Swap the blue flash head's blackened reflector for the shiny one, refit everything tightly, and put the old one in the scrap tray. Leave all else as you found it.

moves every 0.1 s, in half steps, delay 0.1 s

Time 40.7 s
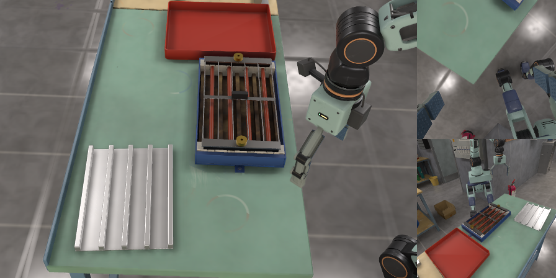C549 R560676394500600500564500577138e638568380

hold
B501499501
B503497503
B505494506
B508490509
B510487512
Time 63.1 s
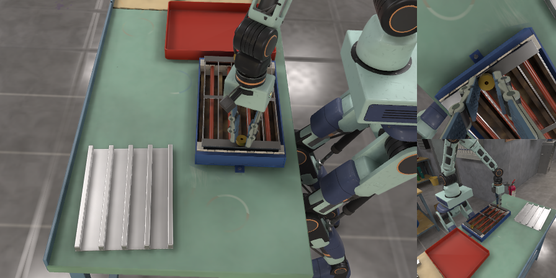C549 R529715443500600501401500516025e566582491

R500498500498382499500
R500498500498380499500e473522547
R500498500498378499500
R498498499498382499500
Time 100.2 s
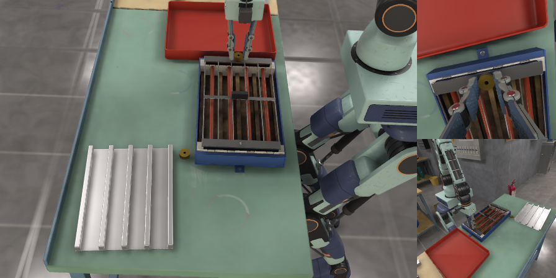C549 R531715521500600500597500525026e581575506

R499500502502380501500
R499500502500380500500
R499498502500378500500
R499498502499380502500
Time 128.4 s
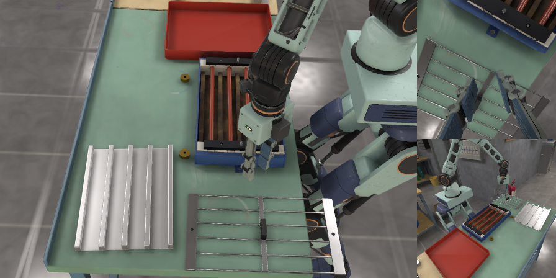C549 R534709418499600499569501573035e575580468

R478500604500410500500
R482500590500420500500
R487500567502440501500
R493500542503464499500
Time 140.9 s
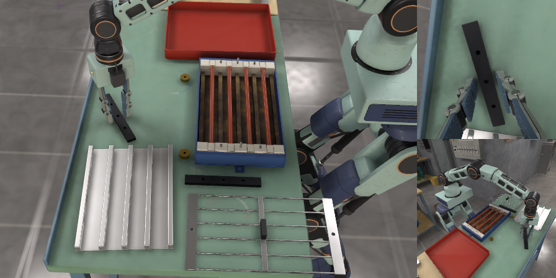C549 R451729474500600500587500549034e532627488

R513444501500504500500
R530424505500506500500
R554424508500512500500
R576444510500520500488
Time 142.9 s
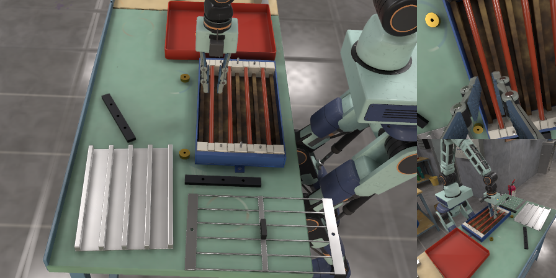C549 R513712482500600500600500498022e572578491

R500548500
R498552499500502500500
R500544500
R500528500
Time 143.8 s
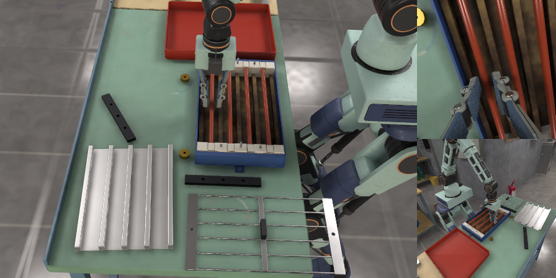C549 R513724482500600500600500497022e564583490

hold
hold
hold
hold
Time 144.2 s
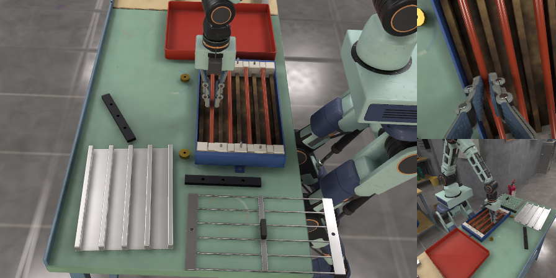C549 R513724482500600500600500498011e564583490

hold
hold
hold
hold
R499488502
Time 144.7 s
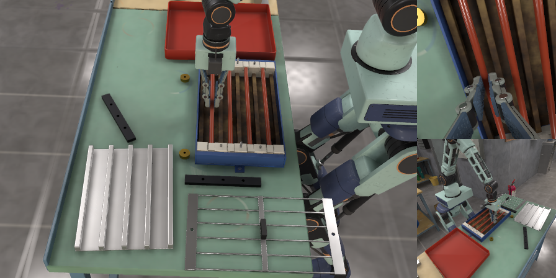C549 R513724482500600500600500498010e564583490

R499472502
R498452499
R496440500500498500500
R474440505500494500500
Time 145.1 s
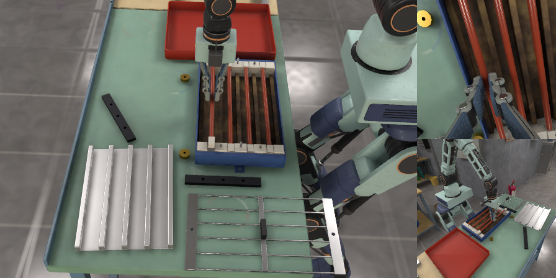C549 R512714482500600500600500498010e570579490

R446452511500490500500
R417470517501486498500
R400488520500482500500
R394498523500482500500
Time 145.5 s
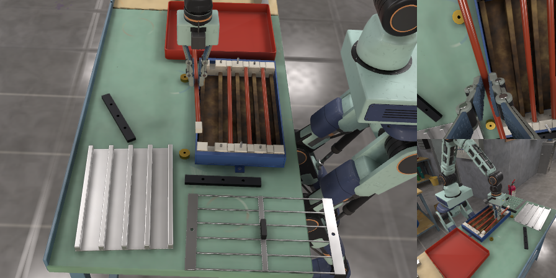C549 R496707485501600500600499508010e564583492

R391500524499480502500
R392502522499480502500
R394506523501482503500e436566519
R397520521501482503500
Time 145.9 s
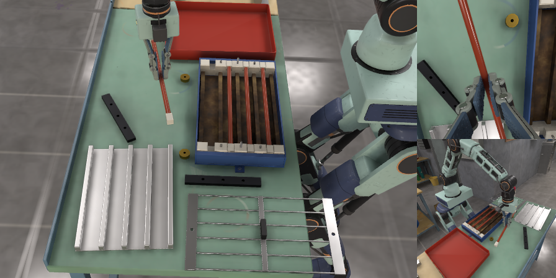C549 R473708491502600500597498523010e549596496

R405538521500484504500
R431566513500488504500
R455584508501492503500
R479578503
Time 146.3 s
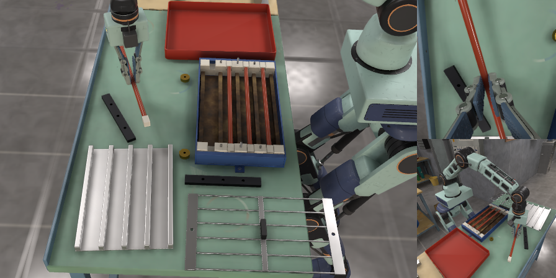C549 R458721494501600500595499532010e537615498

R493558500
R500538500
R501524498
R500510500
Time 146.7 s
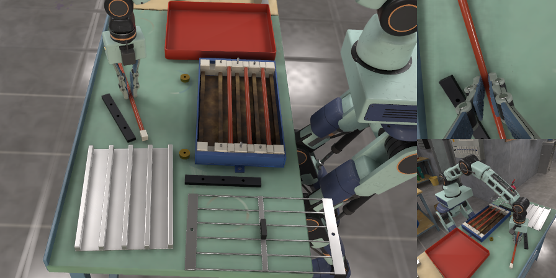C549 R457730494500600500595500532010e534620497

hold
hold
R500500500
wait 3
R500500500500500500512
hold
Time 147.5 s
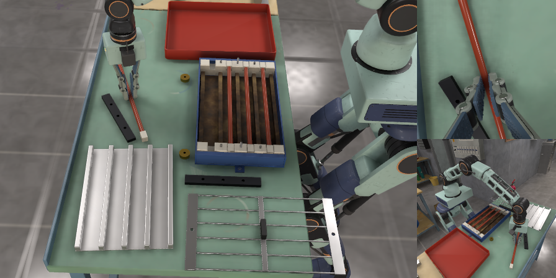C549 R457730494500600500595500532011e534620497

hold
hold
R500492500
R500474500
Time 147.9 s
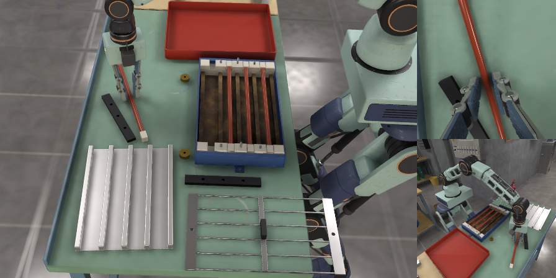C549 R457730494500600500595500532022e535620497

R508450498
R525426494500504500500
R547418492500508500500
R574436487500510500500
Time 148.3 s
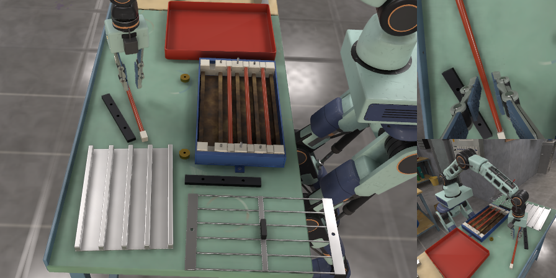C549 R462716493500600500596500529022e541607497

R595462484498514499500
R607482479499516497500
R609494480501516498500
R609500480501516498500
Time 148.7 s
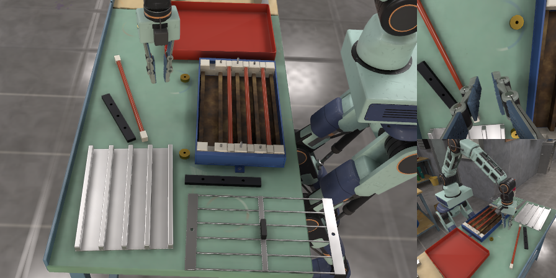C549 R484711489499600500598501518022e556589494

R608500482499516497500
R608500482499516497500
R609500480499516497500e561458493
R606500481499514497500e560462495
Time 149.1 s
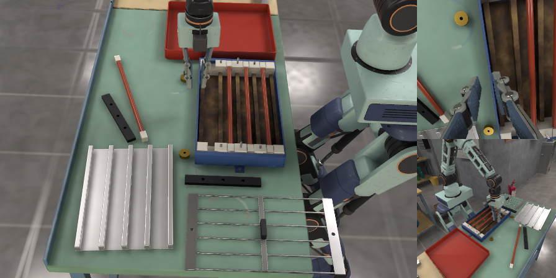C549 R508710485499600500600501506022e570579491

R597500485501514498500e556470493
R574500487501510498500
R546500491499506497500
R519502495
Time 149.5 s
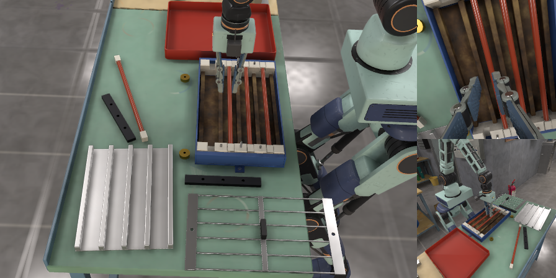C549 R524710482499600500600501498022e580573490

hold
hold
hold
R499516502
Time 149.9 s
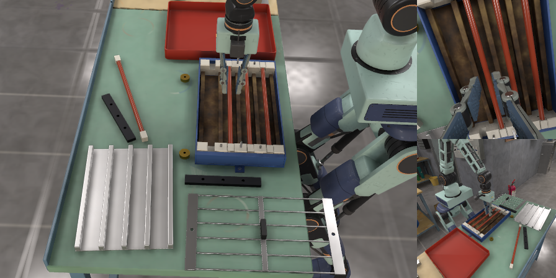C549 R524711482500600500600500498022e580573490

R499534502
R500548500
R500552500
R500542500
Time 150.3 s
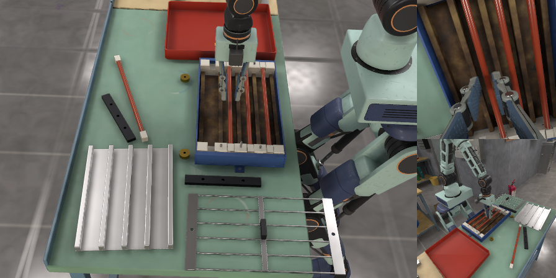C549 R524720482500600500600500498022e572577490

R500526500
R500512500
hold
hold
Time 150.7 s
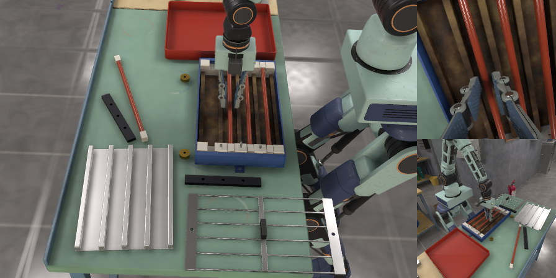C549 R524724482500600500600500498022e570579489

R500500500500502500478
hold
R500500500500500500500
hold
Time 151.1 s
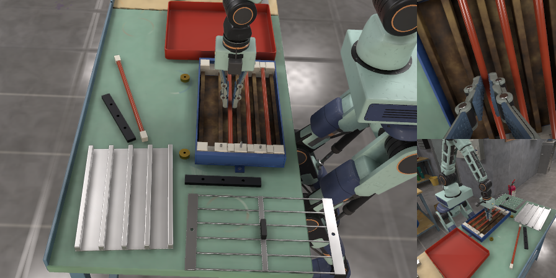C549 R524724482500600500600500497011e570579489

hold
hold
hold
hold
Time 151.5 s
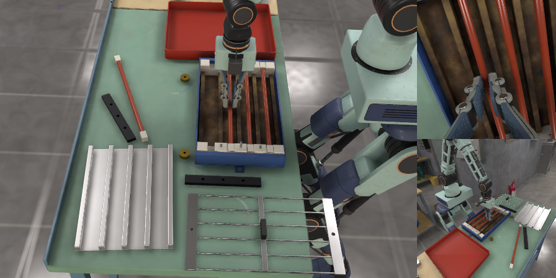C549 R524724482500600500600500498010e570579489

R500486500
R500472500
R500452500
R493438500
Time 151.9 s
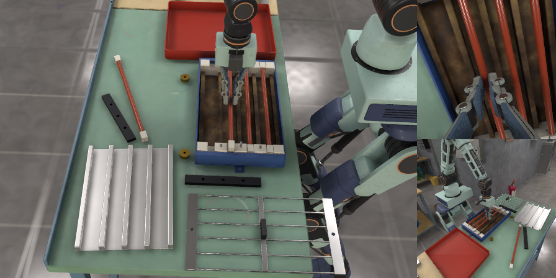C549 R524718482500600500600500498010e574576490

R471442508500496500500
R441452515500490500500
R414472522501484498500
R397488526500482500500
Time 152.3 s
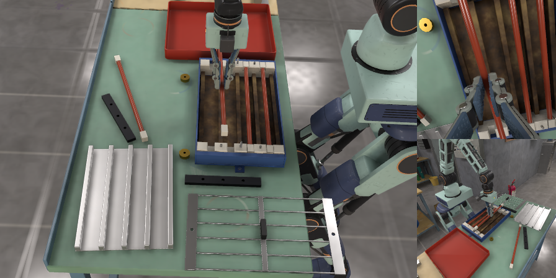C549 R513707485501600500600499505010e575576491

R390498529500482500500
R388498529499482502500
R389500527501482503500e434550523
R392504527501482503500
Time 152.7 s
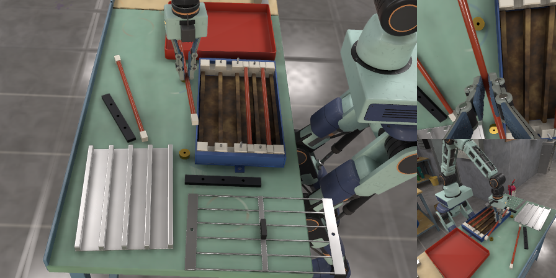C549 R492707490502600500599499516010e563583494

R393518528501482503500
R400536525501482503500
R424564521501486503500
R449584513500492504500
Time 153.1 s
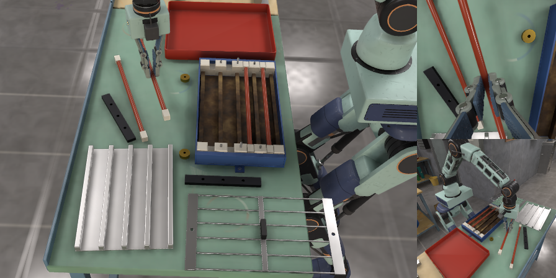C549 R469715497502600500595498531010e544603499

R475582506
R492564502
R500542500
R501524498500500500500
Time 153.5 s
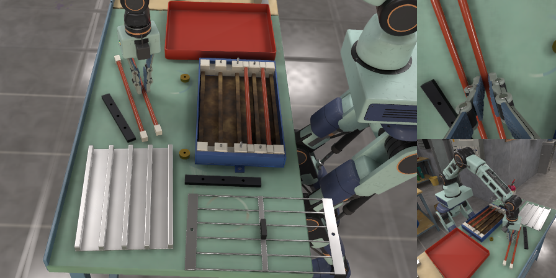C549 R466729498500600500595500532010e539611499

R501512498
hold
hold
R500500500
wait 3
R500500500500500500512
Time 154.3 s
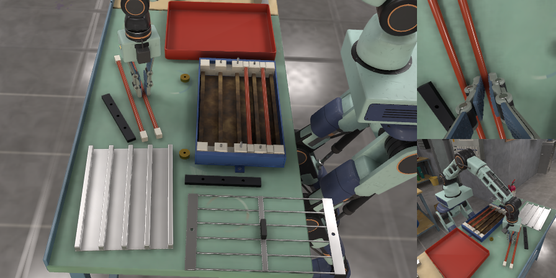C549 R466730498500600500595500532010e538612499

hold
hold
hold
R500494500
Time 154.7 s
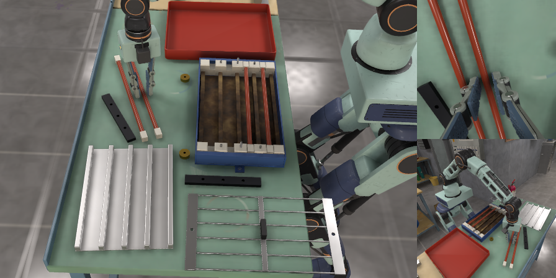C549 R466730498500600500595500532022e538612499

R500478500
R506456499
R518432497500502500500
R538422493500506500500
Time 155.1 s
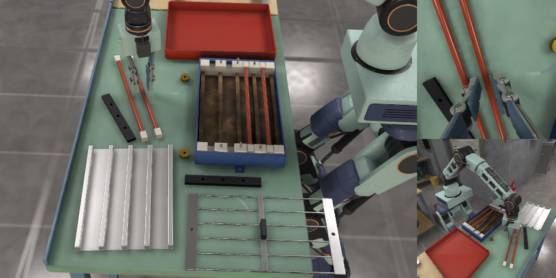C549 R467722497500600500595500531022e542606499

R562432487500508500500
R583454481501512498500
R593478480501514498500
R598490478499514497500
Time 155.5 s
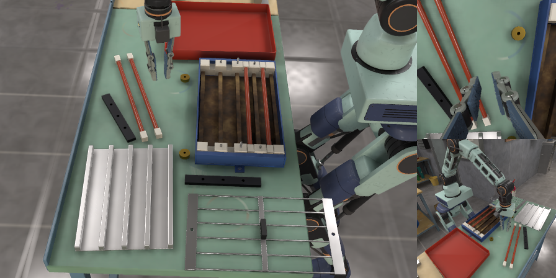C549 R483711494499600501597500523022e555590496

R601498478499514497500
R600500480501514498500
R601500478501514498500
R601498478498514499500
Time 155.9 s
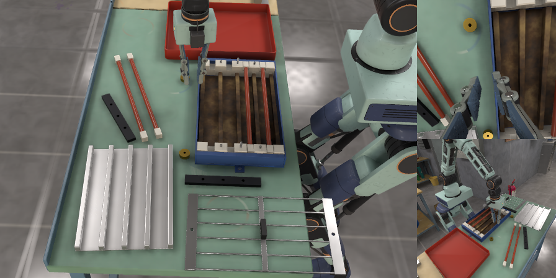C549 R505711489499600501599500513022e568580492

R599500477498514499500
R598500478499514497500
R595500479501512498500
R586500483501512498500
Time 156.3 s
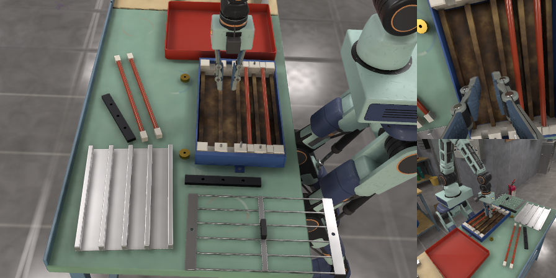C549 R527711484499600500600501503022e582572490

R564500488499510497500
R539500491499506497500
R517500496
hold
